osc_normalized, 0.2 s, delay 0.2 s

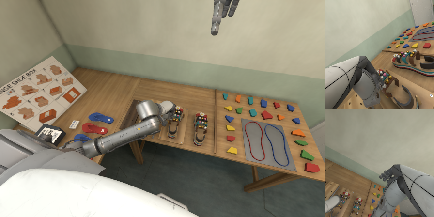R 545 70 623, 0 0 -100, 100 0 0, 104, tips 9 -10 133, 25 112 135, 7 113 135, -11 113 131. L 553 174 113, 15 -14 -98, -96 24 -18, 0, tips 23 -48 87, 19 -51 134, 7 -47 80, -11 -44 71. Base. Head 24 52. Camera 124 33 762, 56 25 -79, 41 -91 0

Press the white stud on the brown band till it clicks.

[0.000, 0.000, 0.000, 0.000, 0.000, 0.000, -1.00, 0.000, 0.000, 0.000, 0.000, 0.000, 0.000, 0.000, 0.000, 0.000, 0.000, 0.000, 0.000, -0.006, -0.001, -0.024, 0.000, 0.000, 0.000, 1.00, 0.000, 0.000, 0.000, 0.000, 0.000, 0.000, 0.000, 0.000, 0.000, 0.000, 0.000, 0.000, 0.000, 0.000, 0.000, 0.000, 0.000]
